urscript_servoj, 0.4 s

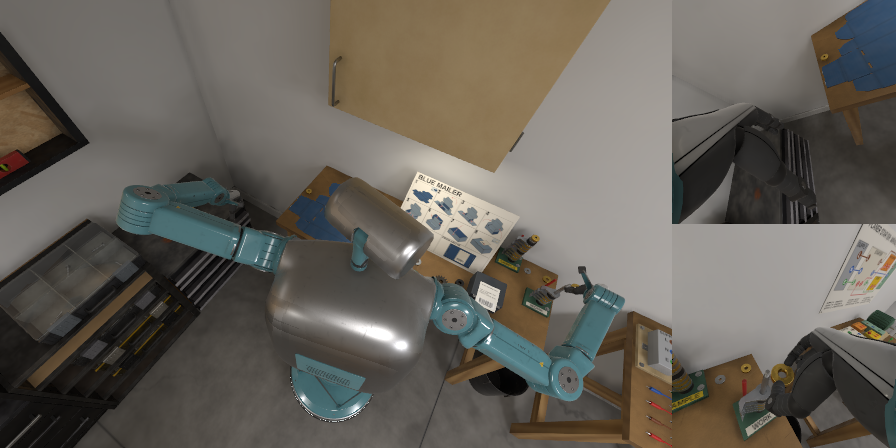R joints -33 65 50 83 60 -55 55, 368 -722 209, 40 19 -90, 37 -93 -4, 16, tips 17 25 107, 17 67 108, 7 45 63. L joints 32 121 -64 122 79 -26 37, 285 525 192, -17 -4 -99, -95 -26 17, 96, tips 15 12 123, 21 -106 124, 4 -106 125. Torso joints 373. Base. Camera -275 -22 1149, 55 14 -82, 30 -95 4
servoj([-0.5718, 1.1422, 0.8673, 1.4497, 1.0500, -0.9628, 0.9573]) # right
rq_move(212) # right
set_thumb([0.017, 0.025, 0.107]) # right
set_index([0.017, 0.067, 0.108]) # right
set_middle([0.007, 0.045, 0.063]) # right
servoj([0.5611, 2.1179, -1.1118, 2.1373, 1.3739, -0.4482, 0.6545]) # left
rq_move(0) # left
set_thumb([0.015, 0.012, 0.123]) # left
set_index([0.021, -0.106, 0.124]) # left
set_middle([0.004, -0.106, 0.125]) # left
set_torso([0.373])
set_base([0.000, 0.000, 0.0000])

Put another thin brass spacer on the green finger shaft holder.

servoj([-0.5576, 1.1384, 0.8462, 1.4149, 1.0253, -0.9125, 0.9423]) # right
rq_move(253) # right
set_thumb([0.017, 0.030, 0.104]) # right
set_index([0.018, 0.060, 0.105]) # right
servoj([0.5609, 2.1177, -1.1118, 2.1373, 1.3729, -0.4487, 0.6554]) # left
set_base([0.000, 0.000, 0.0001])
